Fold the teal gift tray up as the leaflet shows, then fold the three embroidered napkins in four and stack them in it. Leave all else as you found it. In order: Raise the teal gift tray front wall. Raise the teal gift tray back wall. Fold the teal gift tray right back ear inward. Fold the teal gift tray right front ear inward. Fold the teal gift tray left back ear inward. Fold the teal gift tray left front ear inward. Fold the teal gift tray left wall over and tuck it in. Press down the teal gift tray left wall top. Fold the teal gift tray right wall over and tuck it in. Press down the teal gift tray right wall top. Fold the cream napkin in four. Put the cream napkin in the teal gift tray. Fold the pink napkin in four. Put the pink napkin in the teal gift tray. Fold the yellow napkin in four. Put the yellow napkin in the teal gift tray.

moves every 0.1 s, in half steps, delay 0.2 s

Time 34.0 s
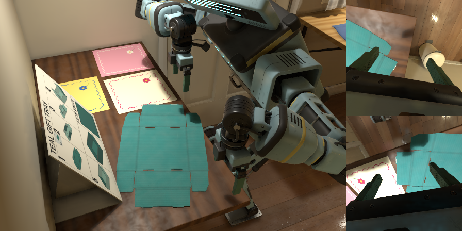C541 R507673495500600500529500404110e475630564 L537677388499600500529500404110e608650379

hold
B500501500
B499505500
B497510500
B495516500
B494520500
B493524500
B492527500
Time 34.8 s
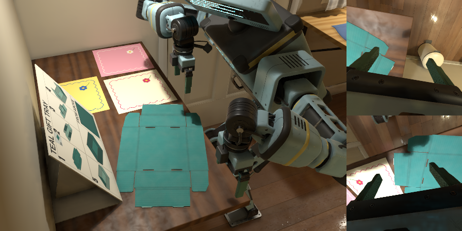C541 R510673491500600500529500404110e478630558 L540677384499600500529500404110e612650373

B491531500
B490533500
B490535500
B490536500
B489536500
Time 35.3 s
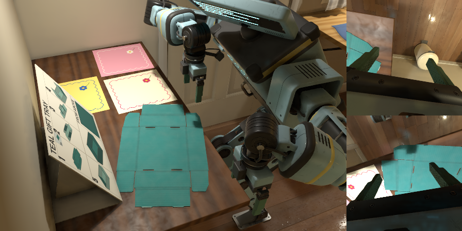C541 R520673476500600500529500404110e488630543 L549677370499600500529500404110e622650358

B489536500
B490535500
B490533500
B491531500
B492528500
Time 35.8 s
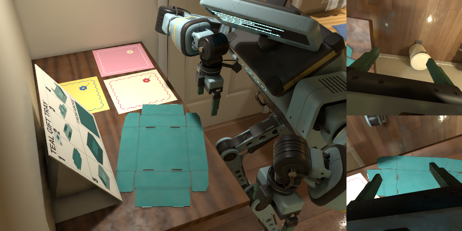C541 R531673459500600500529500404110e500630526 L561677352499600500529500404110e633650341

B493524500
B494519500
B496515500
B497510500
B498505500
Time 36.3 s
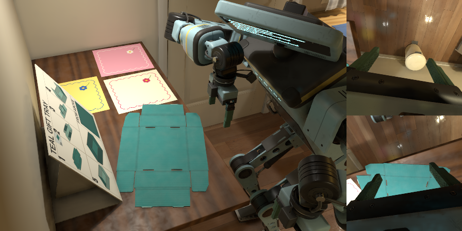C541 R539673447500600500529500404110e507630515 L568677341499600500529501404110e640650331

hold
hold
hold
hold
hold
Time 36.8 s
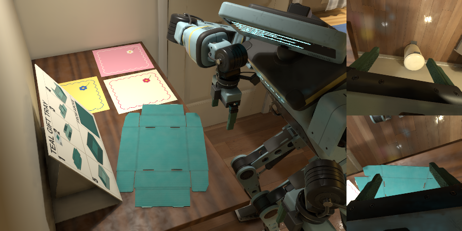C541 R540673446500600500529500404110e507630514 L569677339499600500529500404110e641650330

hold
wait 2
L498502499502498501500
L498504501504496501500
L495508503506496502500
L493510504507496504500
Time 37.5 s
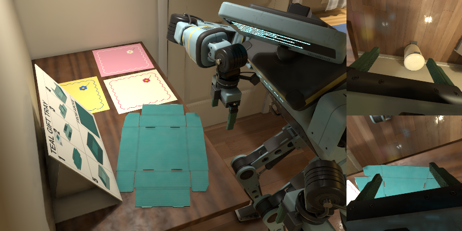C541 R540673446500600500529500404110e507630514 L569677339499600501531502405110e641651330

L492512506511494505500e496528501
L489514507513492504500e492532500
L485516508513490504500e492532500
L479518513515490507500e489534501
L476518516517492507500e483534501
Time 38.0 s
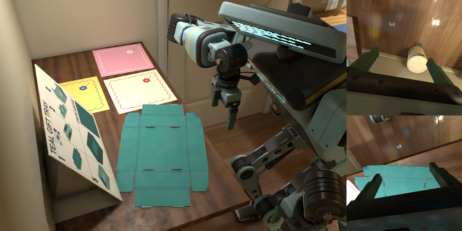C541 R540673446500600500529500404110e507630514 L566681341495599512537513408110e640658329

L471518519517492505500e477540501
L465518525519492506500e472540502
L460516530519494506500e468538503
L455514537520494504500e461540503
L450510541522496504500e453538505
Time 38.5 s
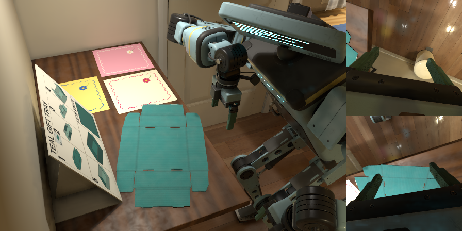C541 R540673446500600500529500404110e507630514 L558686347488595528542530414110e634668330

L446506546522498504500e450534506
L442502554520500504500e441528507
L438498561518502501500e433522509
L436492566516504501500e426516511
L437488571515506500500e423508512
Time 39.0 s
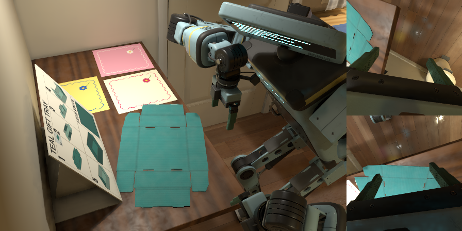C541 R540673446500600500529500404110e507630514 L542687360485588545542547423110e618677332

L438484575511508499500e420500516
L438482580509510498500e417490519
L442480583504514499500e418482521
L445482584500516500500e418474523
L450482583496516499500e419468528
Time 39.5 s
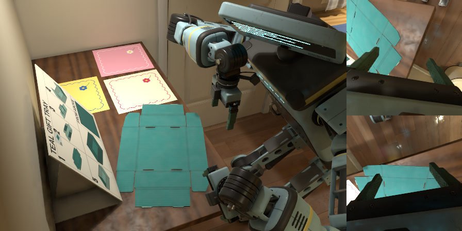C541 R540673446500600500529500404110e507630514 L525683381491583555536554424110e595676336

L453484580494518498500e422460531
L458484575490520499500e428450532
L462488570485518500500e433446534
L466490563483516501500e439442536
L471490556480516502500e447440536
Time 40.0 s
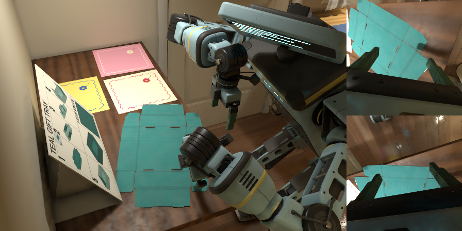C541 R540673446500600500529500404110e507630514 L513678403502588548522546414110e574663345

L473490548480514502500e453438538
L475492542478512504500e459438540
L477492535478510504500e465440540
L479492527478508504500e472442537
L480492519478504504500e479442535
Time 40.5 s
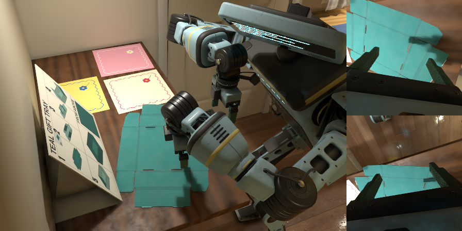C541 R540673446500600500529500404110e507630514 L505676416505596529510528405110e561647356

L481490513480504504500e481448534
L485490508480504504500e489452530
L486492504482502505500e492456527
L487490502484502506500e492464525
L489492501486500504500e496472520
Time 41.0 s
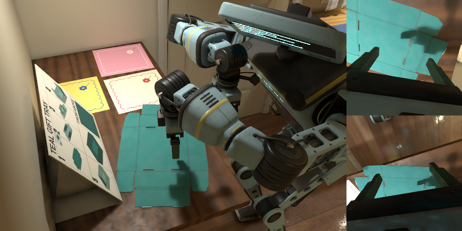C541 R540673446500600500529500404110e507630514 L500674419503599510506510401110e557633365

L489494501489500503500e496474520
L492494500493500502500e498480514
L496496501495500503500
L498498499
hold
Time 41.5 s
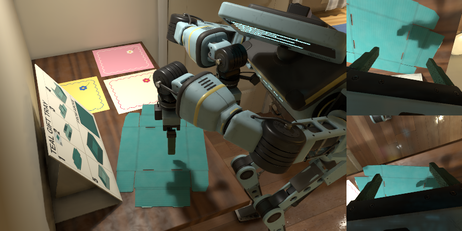C541 R540673446500600500529500404110e507630514 L498672420500600500505500400110e556627369

hold
L497504503
L495512509500500500493
L493522517500502500500
L489528522500502500495
L489532524
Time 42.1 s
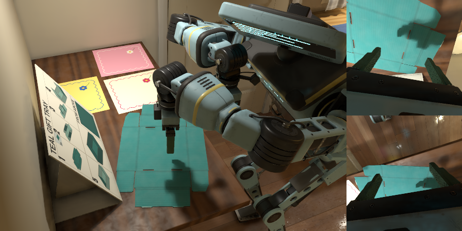C541 R540673446500600500529500404110e507630514 L497675421500600500505500400103e554628370

L489536522500502500494
L490536520
L490536518500502500495
L491536516e489510515
L493538515500502500494
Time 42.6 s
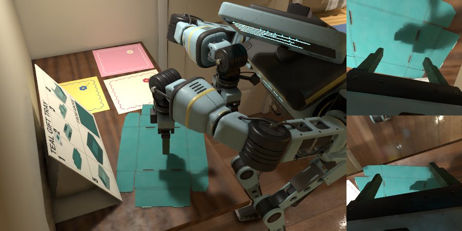C541 R540673446500600500529500404110e507630514 L494684427500600500503500400087e550633375

L495538511
L495538509500502500495
L498538508
L499538504
L499538502
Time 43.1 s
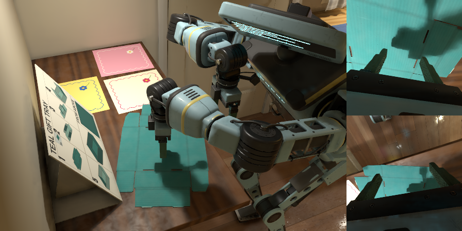C541 R540673446500600500529500404110e507630514 L492695430500600500502500400076e548638377

L500536500
L500526500
L500516500
L500508500
hold
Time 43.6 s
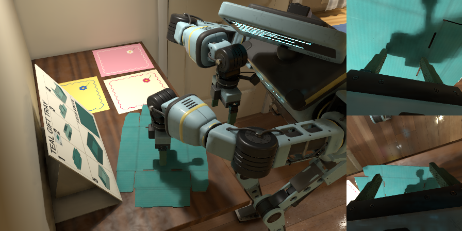C541 R540673446500600500529500404110e507630514 L492703430500600500502500400076e547642377

L500500500
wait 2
L500502500
L500504500
L500504500
L500506500
L500506500
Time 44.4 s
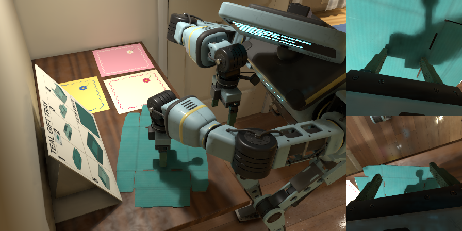C541 R540673446500600500529500404110e507630514 L492704430500600500502500400076e547643377

L500506500
L500506500
hold
L500502500
hold
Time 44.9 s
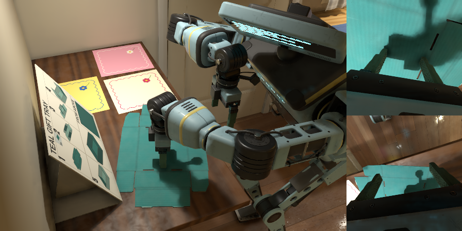C541 R540673446500600500529500404110e507630514 L492705430500600500502500400076e547644377

hold
hold
L500502500
hold
L500504500
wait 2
R499502502500498500500 L502504501
R499502502500496500497 L502504499
R499504504501490502500 L505504497
R498506506501486502497 L507504496499498498500
R498508506503482505500 L508504494499496498500e504494495
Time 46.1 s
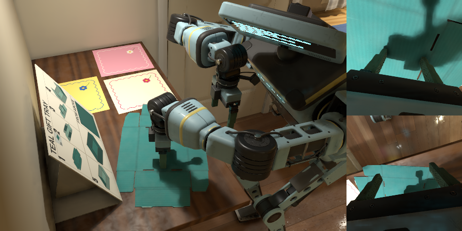C541 R540674446500600500531500405107e507631514 L492705430500600500502500400076e548644377

R498510508503478505496 L509504492500496500500
R497512510503474505500 L511504491498494499500
R495514511503472505496 L514504489498494499500
R495514511504472507500 L514504489498494499500
R497512510504472507496 L514504489498494499500
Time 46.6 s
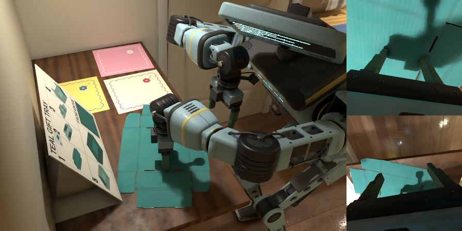C541 R539676448495600501550504414096e507633515 L495705429500600500506500400076e549643374

R498512508503472505500 L516504488499492498500
R497514510503472505496 L516504488499492498500
R497514511504472507500 L516504488498492499500
R497512510504472507496e500490508 L519504487498492499500
R497512510503472505500e503482509 L519504487498492499500
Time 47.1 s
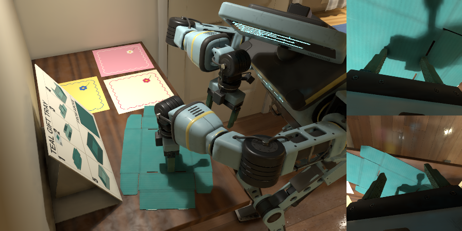C541 R538680451489599502571510430088e506634516 L498705426500600501513501401076e551642370

R497512510503472505496e499496510 L516504488498492499500
R497512510503474505500e499506504 L518504489499492498500
R497512510502474507496 L519504487499492498500
R497514510504472507500 L519504487498492499500
R497512510505472506496 L518504489498492499500
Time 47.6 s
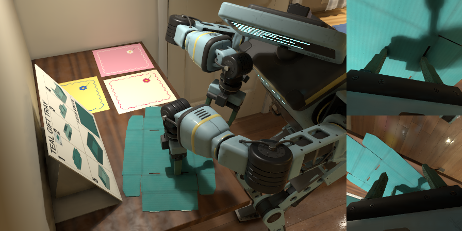C541 R537683454483598501586516452076e506633518 L503706423500600501521501402076e554642365

R496512507503472505500 L516504488499492498500
R497512510503472505496 L516504488499492498500
R497512510502472507500 L516504490498494499500
R498514508502472507496 L514504489498494499500
R498514508505472506500 L514504489498494499500e506492493
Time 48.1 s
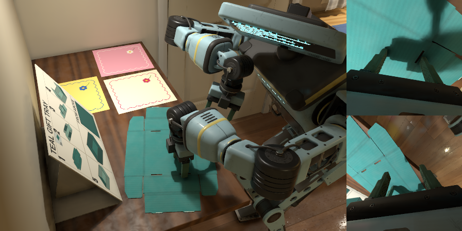C541 R537687457477597498595522477068e505635520 L507706421500600501529501404076e557642361

R497512510505472506496 L513504491498494499500
R497512510502472507500 L511504493499494498500
R498512508502472507496 L509504492499496498500
R498512508503472505500 L508504494498498499500
R498512508503474505497 L508504494498498499500
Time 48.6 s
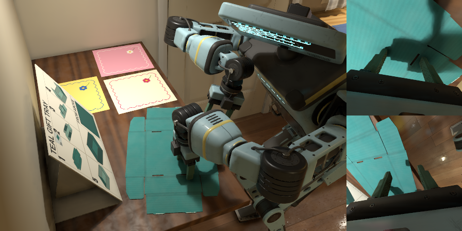C541 R536690459472596494596529504056e504637523 L510706419500600501534501406076e559641359

R498512508505474506500
R498512508503476505500 L502504499499498498500
R496510505501480504500
R498508506501484502497
R499504504501490502500
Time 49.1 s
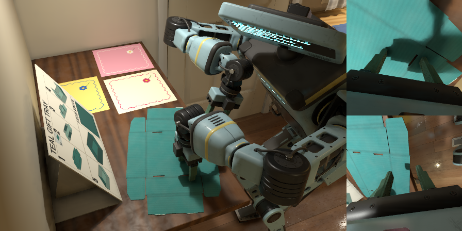C541 R535694461469594489590533528053e504639527 L512706418500600501536501407076e560641358

R499502502501494502500
Re503492497
hold
hold
hold
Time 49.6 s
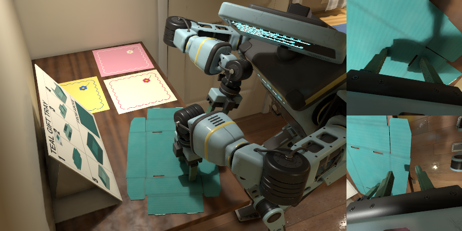C541 R535694462468594488587534534050e504638527 L512706418500600501536500407076e560640358

R499500498500504500500 L501498498
R499500498500506500504 L501492498
R499502498499510502500 L498486501500504500500
R499504498499516502508 L493484504500508500500
R497508495499518502500 L485488508500512500500
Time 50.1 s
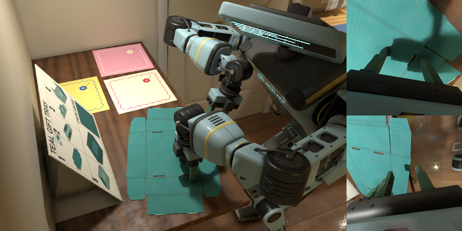C541 R535695461467594489589535530054e504639526 L512704418501600500535500406076e560640358

R497510497499518502503 L476492511500516500500
R494512498499518502500 L471494514500516500500
R494512498499516502503 L468496515499516502500
R494514498499516502500 L470500516499516502500
R492516498499516502500 L470502516500516500500
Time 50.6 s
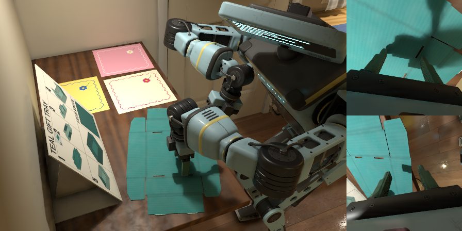C541 R534697461464593494592537515064e504640522 L505702421500600500522500402076e556640363

R490518497499514502500 L469504514500516500500
R490520499500508500500 L471506512500516500500
R489524501 L483512509500514500500
R487528500 L492514506500510500500
R490524499 L498516501
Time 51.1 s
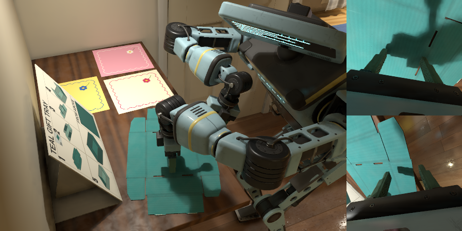C541 R531703460463593498593537506064e504643521 L498703424501600500507500400076e552642369

R492516500 L498514499
R496508499 L500508500
hold
hold
hold
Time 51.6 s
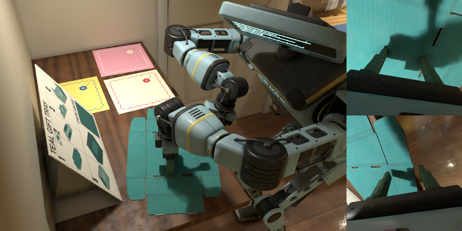C541 R530707460463593498593537506064e504646521 L498706424500600501505501400076e551643370

R496504501
R489508501
R487508500
R487504500
R490500499
R494496498
